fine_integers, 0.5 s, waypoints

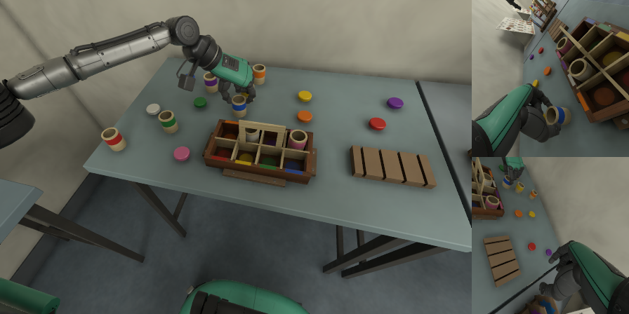R 519 -319 189, 9 -14 -99, 82 58 -1, 28, tips 15 17 124, 15 76 126, 7 44 74, -10 40 66, -21 39 60. L 605 141 50, 25 5 -97, -16 99 0, 21, tips 15 -22 124, 15 -71 125, 7 -44 67, -10 -40 60, -21 -39 54. Base. Camera 159 20 429, 55 18 -81, 24 -97 -5
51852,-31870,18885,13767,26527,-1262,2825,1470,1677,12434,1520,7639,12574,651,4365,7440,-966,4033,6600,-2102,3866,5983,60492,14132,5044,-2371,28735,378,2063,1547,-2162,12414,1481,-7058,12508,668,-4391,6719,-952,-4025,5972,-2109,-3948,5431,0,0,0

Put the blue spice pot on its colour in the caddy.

51853,-31879,18881,13768,26527,-1261,2833,1483,1685,12436,1522,7641,12572,652,4372,7374,-970,4047,6543,-2078,3860,5988,59698,13403,7509,-2370,28734,378,559,1631,-3527,12127,1722,-5663,12203,669,-4495,6272,-1047,-4196,5640,-2109,-4048,5231,-5,-6,-1
